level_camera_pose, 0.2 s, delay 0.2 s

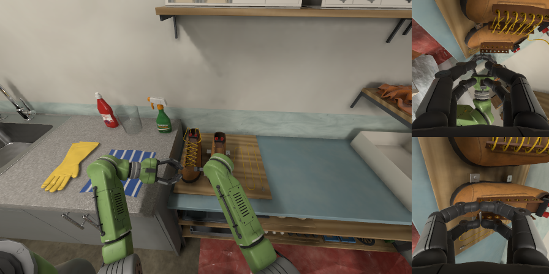R 53 602 434, 5 83 56, 1 -56 83, 0, tips 18 -8 130, 18 6 130, -18 8 130, -18 -8 130. L -111 529 376, 84 46 29, 2 -56 83, 14, tips 18 15 147, 18 -15 147, -18 -15 147, -18 15 147. Base. Camera 725, 0 67 74, 100 -1 0
R513651359505583556501444583000t500500500i500500500m500500500r500500500 L472632344584546529502444583014t500500500i500500500m500500500r500500500 B500500500

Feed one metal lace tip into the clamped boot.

R513651359504583556500444583000t500501499i500499499m500497498r500504498 Lt500499500i500499499
